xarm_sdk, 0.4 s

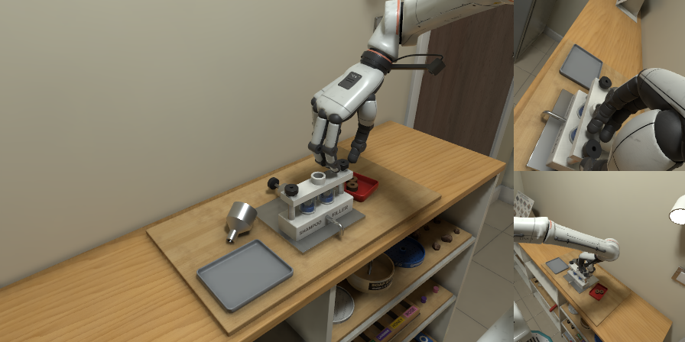R 557 -64 153, 2 0 -100, 13 99 0, 33, tips 22 39 176, 34 94 178, 9 94 178, -14 57 94, -30 55 84. Base. Camera 63 507 577, 70 -49 -52, -59 -81 -4
arm.set_servo_cartesian([556.9, -63.8, 152.9, 180.0, 1.2, 172.3])
arm.set_gripper_position(207)
arm.move_thumb(21.6, 39.3, 176.4)
arm.move_index(33.9, 94.0, 177.6)
arm.move_middle(9.1, 93.7, 178.0)
arm.move_ring(-13.9, 56.9, 94.1)
arm.move_little(-30.1, 55.5, 84.5)
base.move(0.0, 0.0, 0.0)

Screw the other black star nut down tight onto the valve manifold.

arm.set_servo_cartesian([556.4, -63.8, 150.9, 180.0, -0.3, 193.1])
arm.set_gripper_position(206)
arm.move_thumb(21.6, 39.4, 176.4)
arm.move_middle(9.1, 94.1, 178.0)
arm.move_ring(-13.9, 57.0, 94.1)
arm.move_little(-29.9, 55.5, 84.0)
